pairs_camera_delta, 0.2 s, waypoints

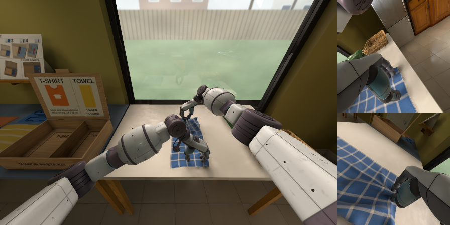R 142 48 915, 1 82 58, -100 -2 5, 0, tips 22 51 151, 29 69 154, 6 65 152. L 145 251 610, 1 83 56, -100 2 -1, 53, tips 21 -21 153, 30 -95 154, 6 -95 154. Base. Head 0 35. Camera 582, 0 -82 -57

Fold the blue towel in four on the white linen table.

R: position x=+1 y=+2 z=+2 rotation rx=+0.0 ry=+0.1 rz=-0.1 thumb thumb_x=+3 thumb_y=+19 thumb_z=-8 index index_x=+0 index_y=-16 index_z=-6 middle middle_x=+0 middle_y=-3 middle_z=-1 | L: position x=+0 y=+4 z=+4 rotation rx=+0.0 ry=+0.1 rz=+0.1 grip=+1 thumb thumb_x=+0 thumb_y=+0 thumb_z=+0 index index_x=+0 index_y=+0 index_z=+0 middle middle_x=+0 middle_y=+0 middle_z=+0 | base forward=+0 left=+0 turn_left=+0.0
